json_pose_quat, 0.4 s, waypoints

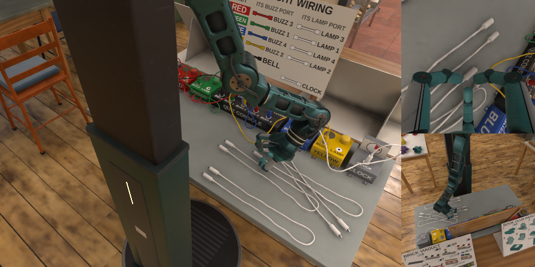R 244 -179 19, 10 55 -83, 93 26 27, 23, tips 0 -20 137, 17 10 136, -17 10 137. Base. Camera -417 -411 781, 57 43 -70, 60 -80 1
{"arm": {"position": [0.244, -0.179, 0.019], "rotation": [0.123, -0.551, -0.783, -0.262], "gripper": 0.023, "thumb": [0.000, -0.020, 0.137], "index": [0.017, 0.010, 0.136], "middle": [-0.017, 0.010, 0.137]}, "base": [0.000, 0.000, 0.000]}

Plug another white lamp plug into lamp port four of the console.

{"arm": {"position": [0.244, -0.175, 0.008], "rotation": [0.122, -0.551, -0.783, -0.262], "index": [0.016, 0.009, 0.136], "middle": [-0.017, 0.009, 0.137]}}
